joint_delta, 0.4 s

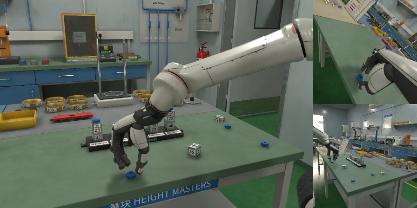R joints -45 -11 124 -27 38 17, 419 340 824, -1 0 -100, 87 49 -1, 38, tips 22 37 177, 34 96 178, 9 96 178, -14 57 94, -30 56 84. Torso joints 267. Base. Camera -243 532 1219, 89 -36 -29, -38 -93 1

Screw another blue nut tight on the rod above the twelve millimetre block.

R496507510493482521500t500501500i500500500m500499500r500500500l500500499 B500500500
